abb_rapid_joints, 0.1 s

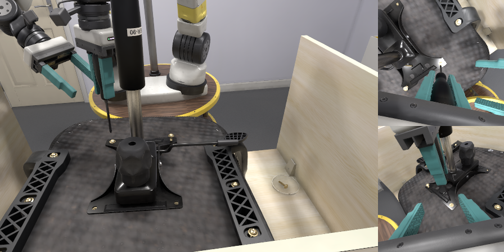R joints -15 -11 -45 137 51 55 -121, 434 -174 369, 47 68 -57, 82 -57 0, 74. L joints -28 19 11 96 -11 66 -7, 494 -113 376, 6 -6 -100, -76 -65 0, 27. Camera 1071 21 645, -82 10 -56, 13 99 -2
T_ROB_R: MoveAbsJ [-14.5,-10.7,-45.1,136.8,51.3,55.2,-120.9], vmax, fine, tool0;
T_ROB_R: g_MoveTo 74.2;
T_ROB_L: MoveAbsJ [-27.7,18.7,11.2,96.3,-10.9,66.4,-7.2], vmax, fine, tool0;
T_ROB_L: g_MoveTo 27.3;

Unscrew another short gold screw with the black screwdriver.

T_ROB_L: MoveAbsJ [-24.8,18.8,15.2,96.7,-12.6,66.3,-28.2], vmax, fine, tool0;
T_ROB_L: g_MoveTo 0.0;
